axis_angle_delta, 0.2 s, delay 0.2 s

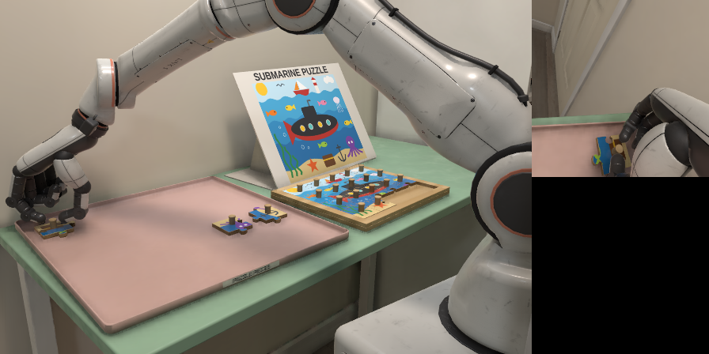R 728 401 18, -1 0 -100, 54 84 0, 10, tips 25 45 155, 25 89 156, 8 62 105, -14 57 94, -31 55 84. Base. Camera -204 538 374, 80 -53 -30, -55 -83 -1

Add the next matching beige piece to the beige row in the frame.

position: 0.1 0.0 -0.7; rotation: 0.53 -0.70 -0.48 0.1; gripper: 0.9; thumb: 0.0 0.0 0.0; index: 0.0 -0.1 0.0; middle: 0.0 0.0 0.0; ring: 0.0 0.0 -0.1; little: 0.1 0.0 0.0
base: 0.0 0.0 0.0
